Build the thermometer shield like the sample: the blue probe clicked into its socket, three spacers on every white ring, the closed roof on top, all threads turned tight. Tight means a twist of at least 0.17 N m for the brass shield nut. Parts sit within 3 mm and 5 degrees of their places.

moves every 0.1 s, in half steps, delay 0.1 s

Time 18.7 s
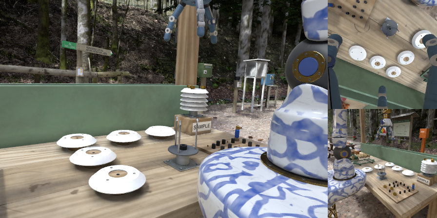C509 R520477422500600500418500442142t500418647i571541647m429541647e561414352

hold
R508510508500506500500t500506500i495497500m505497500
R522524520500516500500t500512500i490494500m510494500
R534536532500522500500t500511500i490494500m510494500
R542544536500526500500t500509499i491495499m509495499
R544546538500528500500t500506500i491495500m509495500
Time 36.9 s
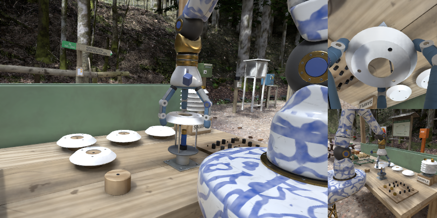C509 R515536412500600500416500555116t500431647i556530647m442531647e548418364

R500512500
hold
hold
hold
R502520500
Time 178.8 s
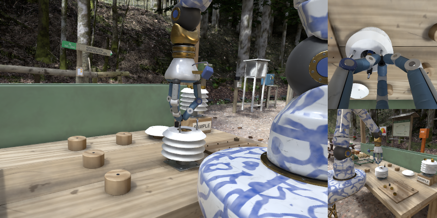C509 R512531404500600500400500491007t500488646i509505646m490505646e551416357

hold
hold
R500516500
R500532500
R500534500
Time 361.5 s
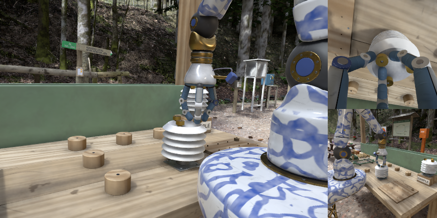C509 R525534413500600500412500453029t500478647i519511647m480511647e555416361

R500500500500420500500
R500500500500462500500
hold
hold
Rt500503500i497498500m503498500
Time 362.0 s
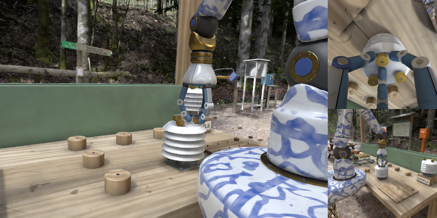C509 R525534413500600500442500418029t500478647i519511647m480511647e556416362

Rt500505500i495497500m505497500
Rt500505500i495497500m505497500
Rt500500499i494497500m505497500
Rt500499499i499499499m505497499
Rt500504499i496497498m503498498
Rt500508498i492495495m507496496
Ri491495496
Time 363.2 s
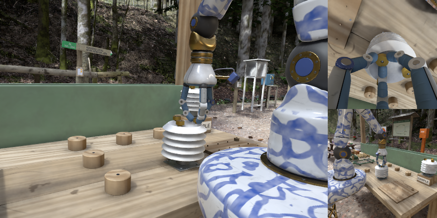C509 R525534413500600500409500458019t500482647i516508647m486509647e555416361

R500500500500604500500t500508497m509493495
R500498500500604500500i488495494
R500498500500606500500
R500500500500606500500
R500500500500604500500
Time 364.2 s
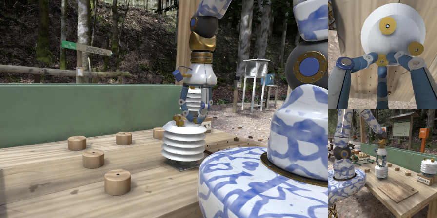C509 R525534413500600500488500599018t500482647i515508647m485508647e554416361

R500498500500604500500
R500498498500604500500
R500500500500606500500
R500498500500604500500
R500498500500606500500
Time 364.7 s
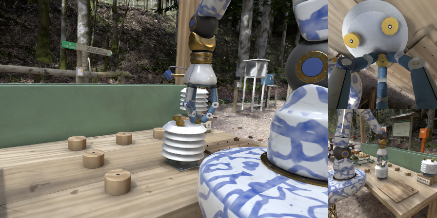C509 R525534413500600500577500564018t500483647i515508647m485508647e554416361

R500498498502606500500m510493494
R500498498502606500500
R498498500500596502500t500506497i489498495m508491495
R498498500500560500500t500507497i487498495m507489495
R498498500500522500500m507487495
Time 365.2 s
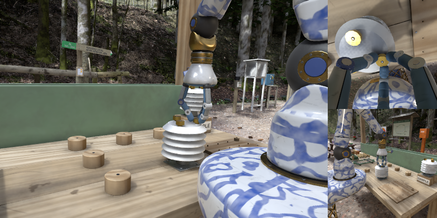C509 R525534413500600500597500477018t500483647i515508647m488511647e553416360

hold
hold
Rm506487494
hold
hold
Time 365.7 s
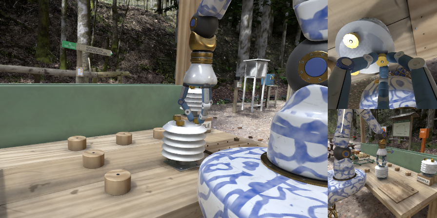C509 R525534413500600500596500472018t500483647i514508647m487511647e553416360

hold
hold
hold
hold
hold
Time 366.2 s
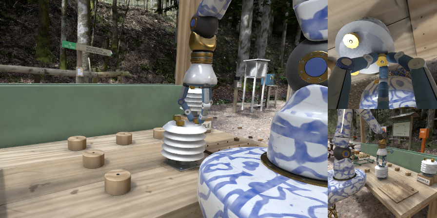C509 R525534413500600500596500472018t500483647i514509647m487511647e553416360

hold
hold
R498498500500496500500t500505498i493498497m505493497
R498498500500492500500t500501499i498500499m501498499
R498498500500484500500t500499500i501500500m499500500
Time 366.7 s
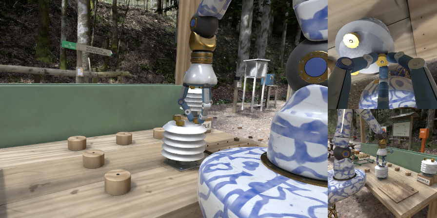C509 R525534413500600500596500474018t500483647i514509647m487511647e553416360

R498500500500470500500t500498500i501500500m499500500
R500504500500442500500t500498500i501500500m498500500
R502506500500416500500t500497500i502501500m498501500
R502504500500404500500t500497500i503501499m496502499
R500502500500402500500i503502499
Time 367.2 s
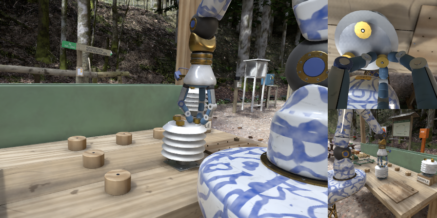C509 R525534413500600500597500525024t500479647i517510647m484512647e553416361

R500500500500402500500i502501500m497500500
R500500500500402500500m498499500
R502500500500402500500
R500500500500402500500
R500500500500402500500m500499500
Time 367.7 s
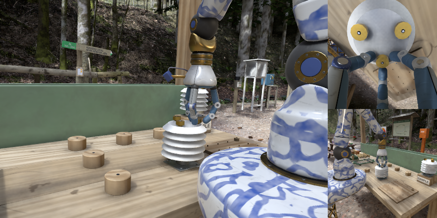C509 R525535413500600500537500593029t500478647i519512647m481512646e554416361

R500498500500402500500
R500498500500402500500
R500500500500400500500
R500500500500400498500
R500500500500402498500
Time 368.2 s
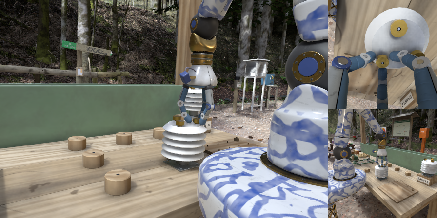C509 R525535413500600500447500585029t500478647i519512647m481511646e555416361

R500500500500404500500
R500500500500410500500
R500500500500444500500
R500500500500480500500
hold
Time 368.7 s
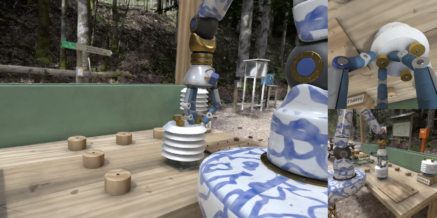C509 R525535413500600500404500529029t500478647i519512647m481511646e555416362

hold
Rt500503500i497498499m502499500
Rt500505500i495497500m504498500
Rt500505500i495497500m504497500
Rt500505500i496497500m504497500
Rt500501499i499499499m501499499
Rt500508496i490493494m510494495
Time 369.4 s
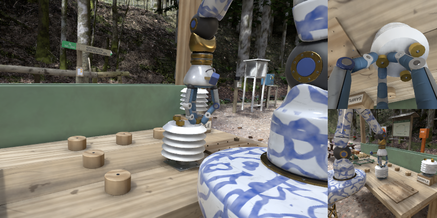C509 R525535413500600500404500529021t500482647i516509647m484510647e555416362

Rt500515492i480488488m519489489
Rt500520489i475485483m525486484
hold
R498498500
R496498502
R496498502m523487485
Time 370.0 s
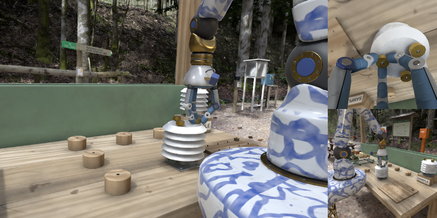C509 R525535413500600500404500529017t500484646i514508646m485508646e555416362

R494498502500502500500
R494498500500512500500
R494498500500524500500
R494498500500530502500i477488485
R494498500500532502500
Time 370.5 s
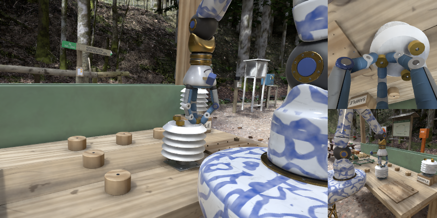C509 R525535413501600500407501537017t500483646i514507646m486508646e554416362

R494498500500532500500
R494498500500532500500i475490484m521487485
R494498500502534500500
R494498500502534502500
R494498502500532502500
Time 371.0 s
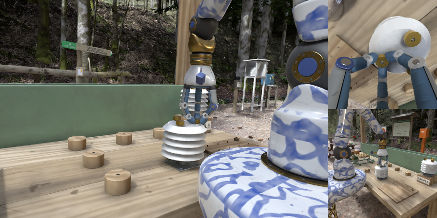C509 R525535413501600500424500565017t500483646i515506646m487508645e554416362

R494498502500530500500
R494498502500520500500i474491484m519487486
hold
hold
R494498502502514502500
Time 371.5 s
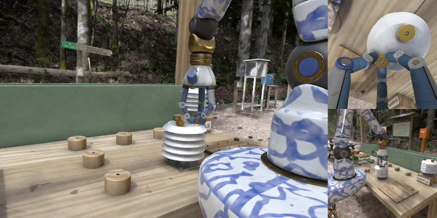C509 R525535413501600499436501577017t500483646i515506646m486507645e554417363

R494498502502528502500
R494498504500534500500
R496498504500536500500
R496498504502536502500
R496498504502532502500
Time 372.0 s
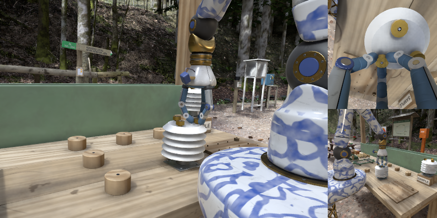C509 R525535413501600499456501590017t500483646i514507646m486507645e554417363

R496498504502520500500
hold
hold
R496498506500516502500
R496498506500530502500
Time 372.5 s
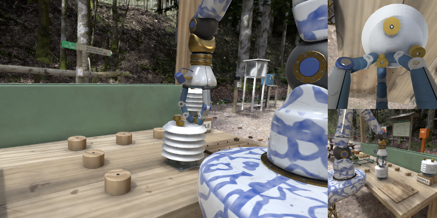C509 R525535413501600500470500595017t500483646i514507646m485507645e554416362

R496498506502534500500
R498498506502534500500
R498496506502534500500
R498498506502532500500
R498498506502522502500
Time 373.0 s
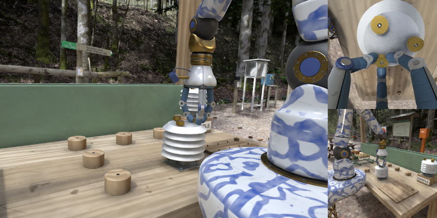C509 R525535413501600500499500600017t500483646i514507646m486507645e553416362

hold
R498498506500502500500
hold
Ri476490485m521489487
hold
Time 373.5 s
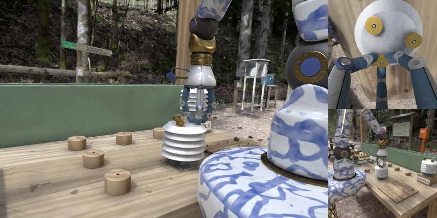C509 R525535413500600499508501600017t500483646i514507646m485506645e553417362

hold
hold
hold
Rt501521489m522490487
R498498506502504500500
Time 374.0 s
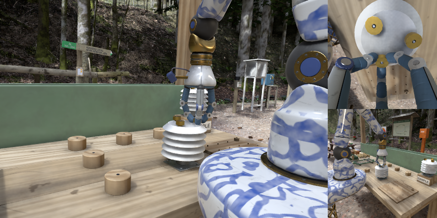C509 R525535413500600499508501600017t500483646i514507646m485506645e553417362

R498498508502516500500
R500498508502528502500
R500498508502534502500
R500498508502534500500
R500498508500534500500
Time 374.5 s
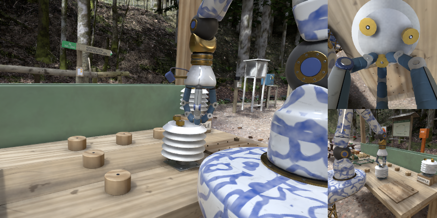C509 R525535413500600500525500597017t500483646i515506646m486507645e553416362

R500498508500532500500
R500498508502520500500
hold
hold
R500498508502516500500
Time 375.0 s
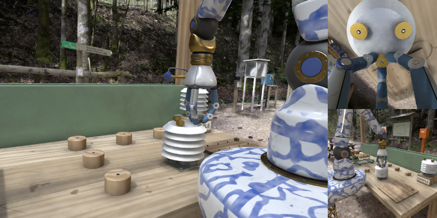C509 R525535413500600500544500590017t500483646i515506646m486507645e553416362

R502498508502530500500
R502498508502534500500
R502498508500536500500
R502498508500536502500
R502498508502532502500
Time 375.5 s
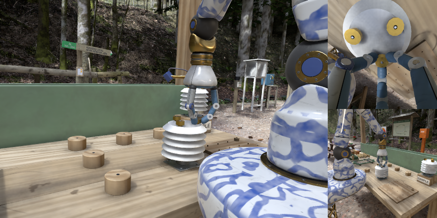C509 R525535413501600499564500577017t500482646i515506646m486507645e553416362

R502498508502520500500
hold
R502498508502504500500t501522488i474492485m520488487
hold
hold
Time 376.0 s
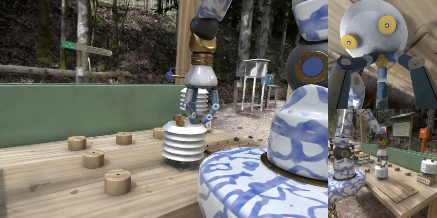C509 R525535413500600499575500567017t500482646i515506646m486507645e553416362

hold
hold
R504498508500514500500
R504498508500530500500
R504498506502536500500
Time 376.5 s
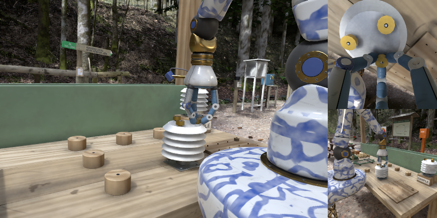C509 R525535413500600499577501563017t500482646i514507646m486506645e553416362

R506498506502536500500
R506498508502534500500
R506498508502532500500
R506498508500522500500t501522488i474493485m518487488
Rt501522488i475495486m519486487
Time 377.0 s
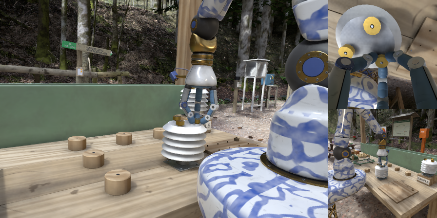C509 R525535413500600500593500537017t500482646i514505646m487509646e553416361

Rt501522488i477496487m520485486
hold
R506498502502504498500
R506498502502516498500
R508498502500530500500t501522487i477497487m520484485
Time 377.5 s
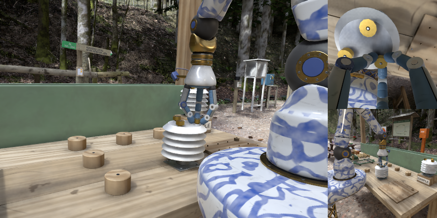C509 R525535413500600500595500533016t500482646i513504645m486509646e553416361

R508498500500536500500
R508498500500536500500t501522487i476499487m519482485
R508498500500522500500
Rt501522488i475501487m517479486
hold
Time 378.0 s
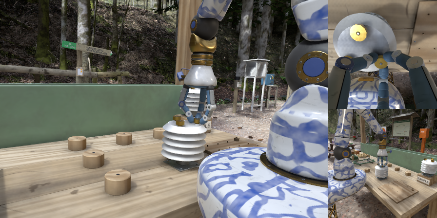C509 R525535413500600500600500507016t500483646i514502645m487511646e553416361

Rt501522488i474502488m516478486
hold
Rt501522488i474503487m515477485
hold
Rt501522488i473504487m515476485
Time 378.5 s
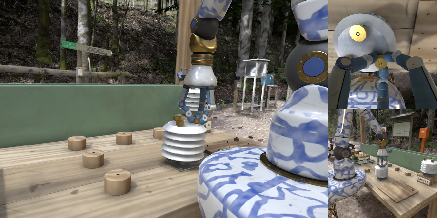C509 R525535413500600500600500507016t500483646i514503645m487510646e553416361

Rt501522488i473505487
Rt501522488m515475485
Rt501522488i473505487
Rt501522488
Rt501516492i481500491m512482490
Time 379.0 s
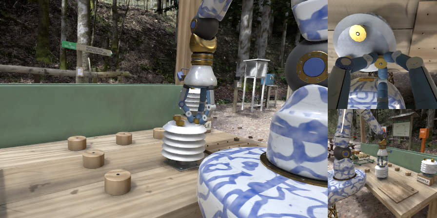C509 R525535413500600500600500507016t500483646i513503645m486509646e553416361

R502498496500500500500t500505498i494501498m504495498
R500498496500494500500t500499500i500501500m500501500
R500498496500486498500t500499500i500501500m499501500
R500500496500472498500t500498500i500502500m498500500
R500500496500444500500t500498499i500502499m498501499
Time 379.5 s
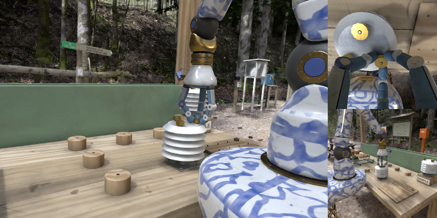C509 R525535413500600500599500513020t500481647i516503646m485511646e553416361

R500498498500420500500t500497500i501502499m498501500
R498500498500410500500t500498500i500501499m498501500
R498500500500408500500t500500501
R500500500500408500500t500501500i499499499
R500500500500416500500
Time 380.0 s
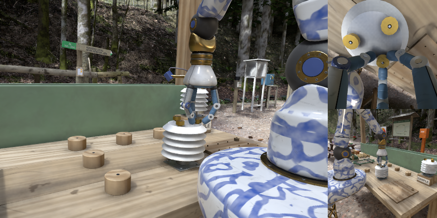C509 R525535413500600500566500575026t500478647i518507646m482511646e554416361

R500500500500450500500
Ri499499500
hold
hold
hold
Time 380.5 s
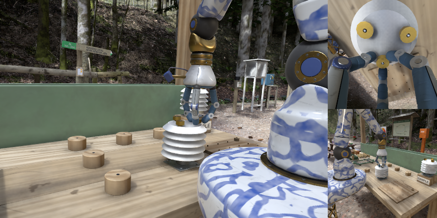C509 R525535413500600500532500595025t500479646i518506646m482511646e554416361

hold
hold
hold
Rt500498500i501500500m498501500
Rt500497500i504504500m497501500
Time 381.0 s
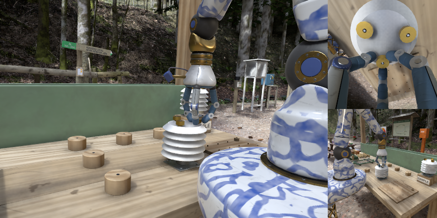C509 R525535413500600500532500595025t500479646i518506646m482511646e554416361

Rt500497500i505507500
Ri503506501
Rt500499500m499500500
hold
hold
R504498510m499500500
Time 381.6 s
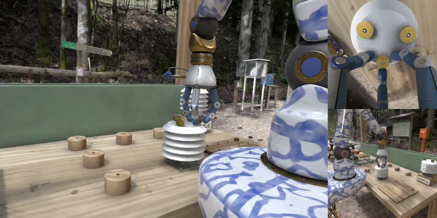C509 R525535413500600500532500595033t500475646i522512647m479512646e554416361

R508498518
R506500518
R504500514500502500500
R504500510500514500500
R502500506500528500500t500506499
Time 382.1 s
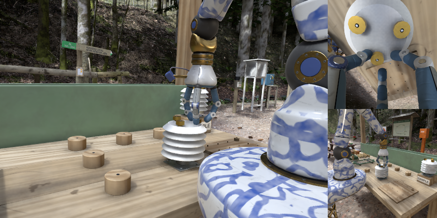C509 R526534415500600500533500594037t500471648i522512647m478512646e553417363

R502500502500536500500t500508498
R504502502502538500500t500509498
R506500502502538500500t500510497
R506500502500538500500t500510497
R504500502500538500500t500511497
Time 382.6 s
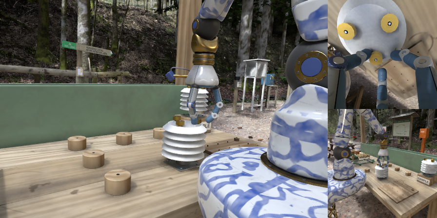C509 R527534415500600500560500580038t500470648i522512647m478512646e553417363

R504500502502538500500t500512496
R504500502502538500500t500513496
R504500502500538500500t500513496
R504500504500538500500t500514496
R504498504502536500500
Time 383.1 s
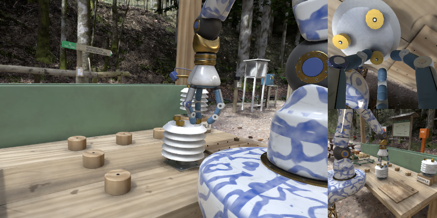C509 R528535414500600499584500555037t500471648i522512647m478512646e554416362

R504498506502522500500t500514495
R504500508t500515495
R504500510502504500500t500515494
Rt500516494
hold
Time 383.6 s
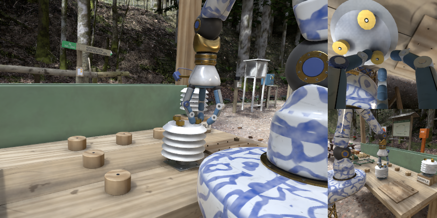C509 R528535413500600500591500541036t500472648i522512647m478512646e554416361

Rt500517494
R504498510500504500500t500517493
R506500508500518500500
R506500506502530500500t500518493
R506498508502522500500t500518493
hold
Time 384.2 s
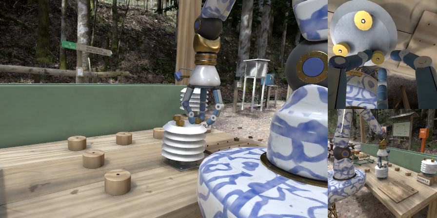C509 R528535413500600499595500531036t500473647i522512647m478512646e554416361

Rt500518492
Rt500519492
hold
Rt500519492
hold
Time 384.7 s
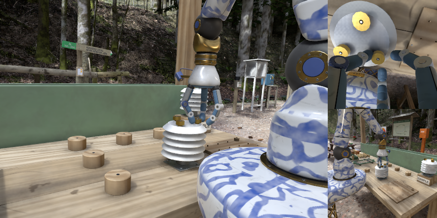C509 R528535413500600499596500528035t500473647i522512647m478512646e554416361

Rt500520491
hold
hold
Rt500520491
hold
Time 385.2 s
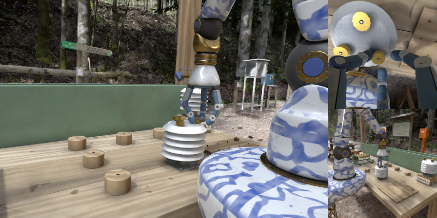C509 R528535413500600499596500528035t500474647i522512647m478512646e554416361

Rt500521491
hold
hold
R508498510502518500500
R510498508502532500500t500521491
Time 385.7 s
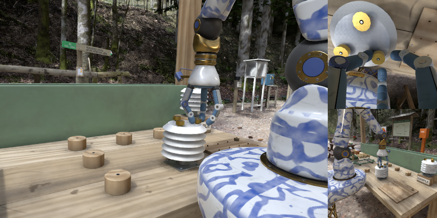C509 R528535413500600499596500527035t500474647i522512647m478512646e554416361

R508498508502524500500t500522491
R508498512
hold
R510498512502504500500
Rt500522490
